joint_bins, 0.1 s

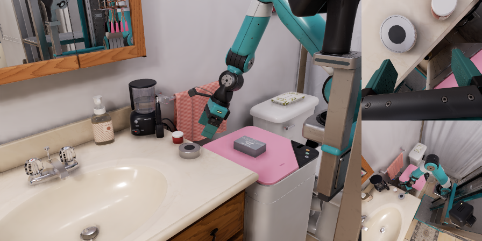R joints -12 35 130 -18 -7 141, 615 66 227, 29 37 -88, 79 -61 0, 94. Torso joints 735. Camera -82 743 679, 71 -58 -40, -65 -76 -5

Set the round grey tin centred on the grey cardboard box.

118 131 122 129 130 133 255 128
